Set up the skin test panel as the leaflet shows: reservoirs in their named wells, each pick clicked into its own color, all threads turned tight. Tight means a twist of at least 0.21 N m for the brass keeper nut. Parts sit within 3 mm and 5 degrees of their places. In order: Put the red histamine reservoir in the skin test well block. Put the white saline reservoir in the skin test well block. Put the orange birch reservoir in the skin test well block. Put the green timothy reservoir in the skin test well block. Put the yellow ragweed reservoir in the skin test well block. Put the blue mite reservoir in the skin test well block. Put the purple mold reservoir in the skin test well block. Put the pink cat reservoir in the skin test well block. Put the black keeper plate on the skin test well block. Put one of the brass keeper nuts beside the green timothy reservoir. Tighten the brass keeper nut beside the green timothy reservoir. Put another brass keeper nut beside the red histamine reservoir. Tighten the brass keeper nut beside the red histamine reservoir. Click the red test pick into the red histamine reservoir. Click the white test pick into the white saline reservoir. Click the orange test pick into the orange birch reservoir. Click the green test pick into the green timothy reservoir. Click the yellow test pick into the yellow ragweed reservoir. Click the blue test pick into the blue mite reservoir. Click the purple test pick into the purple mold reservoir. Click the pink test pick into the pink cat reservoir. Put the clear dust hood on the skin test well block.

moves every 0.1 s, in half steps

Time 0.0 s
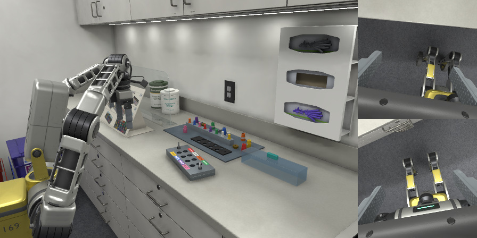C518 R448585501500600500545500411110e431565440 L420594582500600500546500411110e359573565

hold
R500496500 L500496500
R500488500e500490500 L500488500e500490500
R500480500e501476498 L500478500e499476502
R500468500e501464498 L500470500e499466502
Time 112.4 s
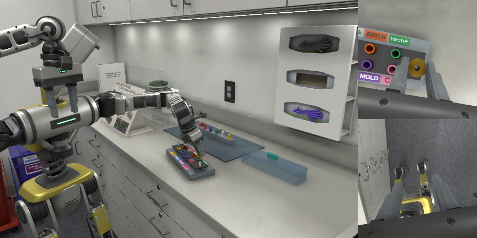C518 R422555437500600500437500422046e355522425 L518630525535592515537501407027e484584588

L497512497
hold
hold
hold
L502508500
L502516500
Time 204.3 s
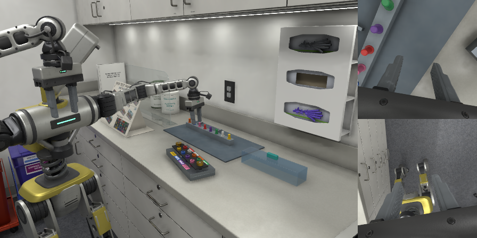C518 R422555437500600500437500422046e354522425 L519627620508599494438500422046e444583626

L514500528500462498500
L515500526500462498500
L515500526498462498500
L514500528498462498500
L516500528500462498500
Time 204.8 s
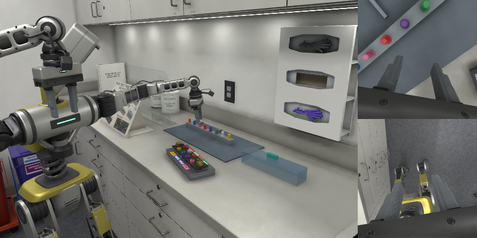C518 R422555437500600500437500422046e354522425 L524627628512599496474500403046e446582625

L514500528500462498500
L514500528500462498500e514506493
L514500528500462498500
L514500528500462498500
L514500528500462498500
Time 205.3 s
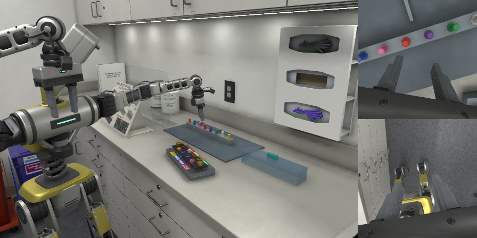C518 R422555437500600500437500422046e355522425 L528627636514599501510500401046e449582623

L514500528500462498500
L513502525500464498500
L510512521500470498500
L509522516502478498500
L504526511502488500500
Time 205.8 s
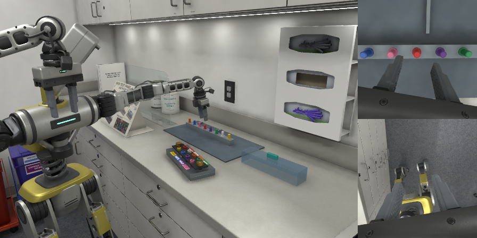C518 R422555437500600500437500422046e355522425 L530630642514599506537500407046e453582621

L501522504500496500500
L500512500
hold
L500500500
hold
L502502500500500500480
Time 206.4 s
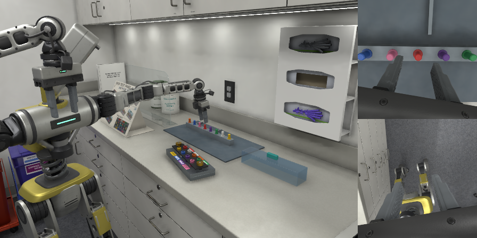C518 R422555437500600500437500422046e355522425 L530632642514599506538500408046e453582621

L504512499
L506524499
L508534502
L507540504
L505534503
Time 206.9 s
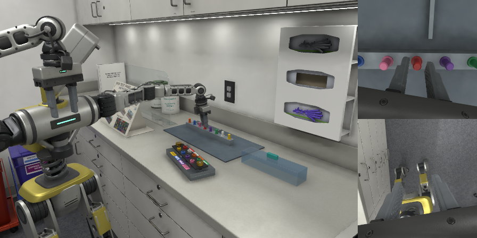C518 R422555437500600500437500422046e355522425 L532641643514599506538500408026e455582620

L502522502
L502510500
hold
hold
L498500500500500500474
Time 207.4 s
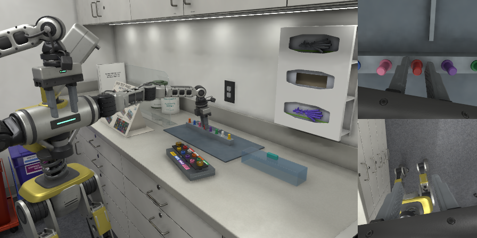C518 R422555437500600500437500422046e355522425 L533643643514599506538500407026e456582619

hold
hold
hold
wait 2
L500488500
L500470500
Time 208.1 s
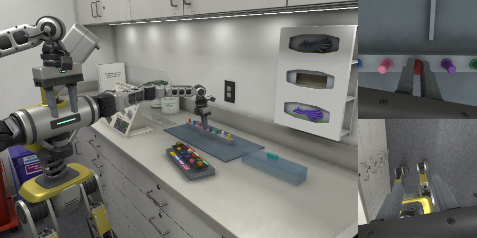C518 R422555437500600500437500422046e355522425 L532641643514599506538500407012e455582620

L500446500
L499426496
L494418480
L486422462
Re498500500 L473450437e470508516
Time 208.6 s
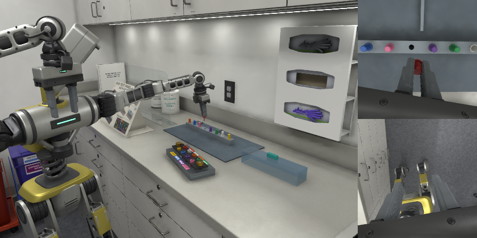C518 R422555437500600500437500422046e355522425 L531623638514599506538500407012e453581621

L463478412
L459496400
L457502400
L458502398
L458502398
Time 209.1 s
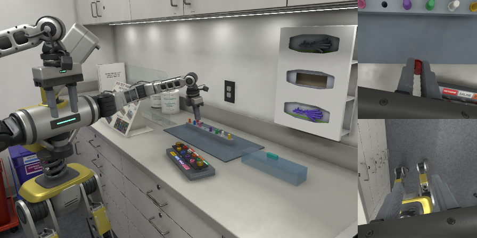C518 R422555437500600500437500422046e355522425 L519620610515599507538501408012e444583625

L458502398e496506501
L458502398e502510498
L458502398
L458502398
L459504402
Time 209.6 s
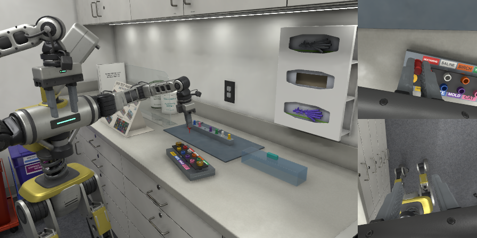C518 R422555437500600500437500422046e354522425 L508620583515599507538501408012e446583625

L463510410
L474526435
L484540463
L493538484
L497526495
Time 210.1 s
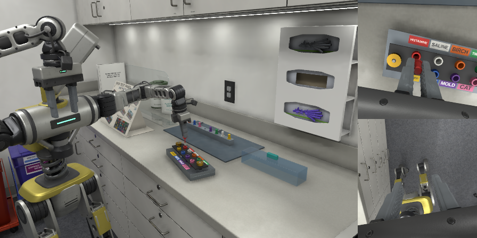C518 R422555437500600500437500422046e354522425 L503627571514599506538500408012e450582623

L500512500
L500504500
hold
hold
L500510500
L500522502
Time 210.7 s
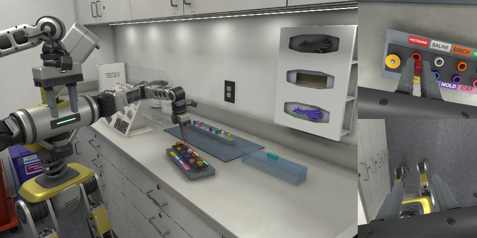C518 R422555437500600500437500422046e354522425 L503629571514599506538500407012e450582623

L500532502e496506499
L500536500
L502530500
L500522500
L500518500
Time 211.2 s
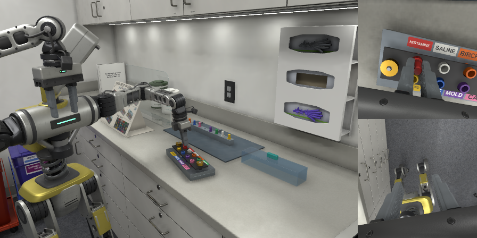C518 R422555437500600500437500422046e354522425 L503637571514599506538500407012e449582623

L500518500
L500520500
L502524502
L502524502
L502522502
